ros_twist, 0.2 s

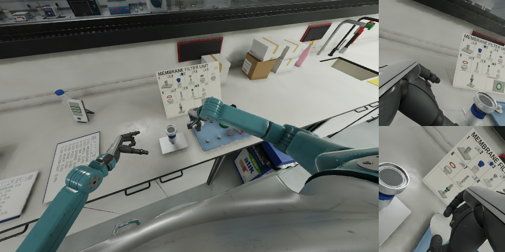R 471 -181 146, 0 0 -100, 100 6 0, 24, tips 16 20 106, 17 73 107, 6 43 69. L 435 81 174, 17 -85 -50, -98 -19 0, 72, tips 15 12 123, 16 -106 124, 6 -44 74. Base. Camera 92 -25 652, 59 -20 -78, -33 -95 0

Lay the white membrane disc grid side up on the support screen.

right_twist: {linear: {x: 0.045, y: 0.148, z: 0.042}, angular: {x: -0.01, y: -0.03, z: 0.07}}
right_gripper: {position: 0.023}
right_thumb: {thumb_x: 0.000, thumb_y: 0.000, thumb_z: 0.000}
right_index: {index_x: 0.000, index_y: 0.000, index_z: 0.000}
right_middle: {middle_x: 0.000, middle_y: 0.000, middle_z: 0.000}
left_twist: {linear: {x: 0.000, y: 0.000, z: 0.000}, angular: {x: 0.00, y: 0.00, z: 0.00}}
left_gripper: {position: 0.072}
left_thumb: {thumb_x: 0.000, thumb_y: 0.000, thumb_z: 0.000}
left_index: {index_x: 0.000, index_y: 0.000, index_z: 0.000}
left_middle: {middle_x: 0.000, middle_y: 0.000, middle_z: 0.000}
cmd_vel: {linear: {x: 0.000, y: 0.000}, angular: {z: 0.00}}
